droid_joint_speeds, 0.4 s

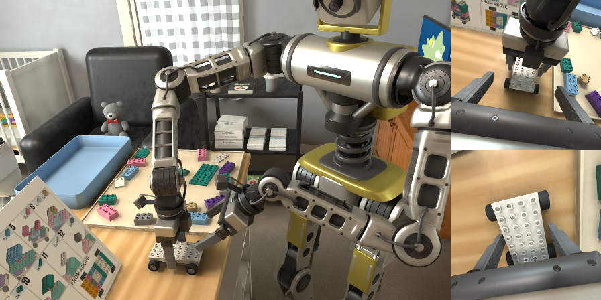R joints 80 29 -113 81 -95 61 104, 473 -152 28, 0 0 -100, -75 -66 0, 78. L joints 24 14 -57 108 16 -60 16, 418 -88 110, 51 -57 -64, -75 -66 0, 110. Torso joints 480. Base. Camera 787 502 686, -53 -71 -47, -78 62 -6

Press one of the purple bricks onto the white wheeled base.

[0.22, 0.22, -0.05, 0.42, 0.00, 0.08, 0.37, 0.29, -0.11, 0.00, -0.05, -0.28, -0.08, 0.34, -0.04, 0.00, 0.000, 0.000, 0.000, 0.000]
